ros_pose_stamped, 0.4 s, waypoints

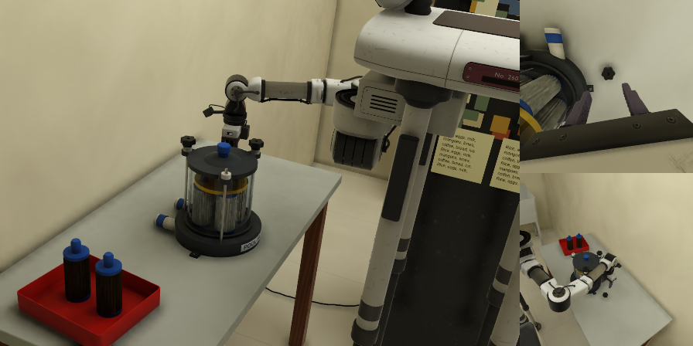R 654 -241 142, 1 -1 -100, 25 -97 1, 56. Base. Camera -6 1224 880, 32 -84 -43, -91 -40 9
pose: {position: {x: 0.6543, y: -0.2409, z: 0.1419}, orientation: {x: 0.992, y: 0.124, z: 0.002, w: 0.005}}
gripper: {position: 0.0558}
base: {forward: 0.0000, left: 0.0000, turn_left: 0.000}

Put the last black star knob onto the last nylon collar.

pose: {position: {x: 0.6542, y: -0.2477, z: 0.0183}, orientation: {x: 0.987, y: 0.161, z: 0.004, w: 0.005}}
